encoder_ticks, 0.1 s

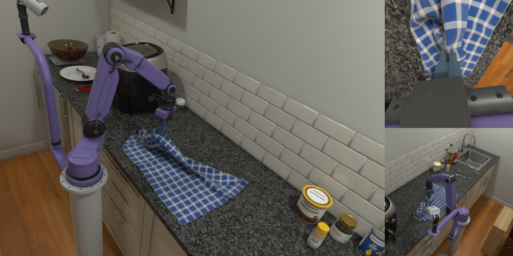R joints -52 64 10 117 -2 57 54, 368 42 135, -7 -1 -100, -90 -43 7, 4. Camera -245 -765 809, 60 60 -53, 77 -62 16
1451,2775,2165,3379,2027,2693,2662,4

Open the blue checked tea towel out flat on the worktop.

1470,2703,2240,3239,2030,2769,2751,0
